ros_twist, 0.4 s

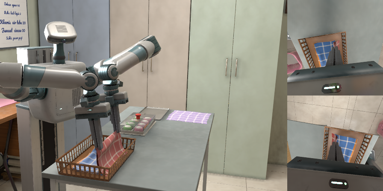R 578 -273 112, 13 7 -99, -93 -34 -15, 2. L 509 -78 114, 15 3 -99, 93 34 15, 2. Base. Camera 1389 -1148 569, -56 80 -21, 82 57 2

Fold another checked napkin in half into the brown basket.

right_twist: {linear: {x: -0.054, y: -0.021, z: -0.039}, angular: {x: 0.05, y: -0.15, z: 0.00}}
right_gripper: {position: 0.004}
left_twist: {linear: {x: -0.056, y: -0.021, z: -0.039}, angular: {x: 0.07, y: -0.15, z: 0.00}}
left_gripper: {position: 0.003}
cmd_vel: {linear: {x: 0.000, y: 0.000}, angular: {z: 0.000}}
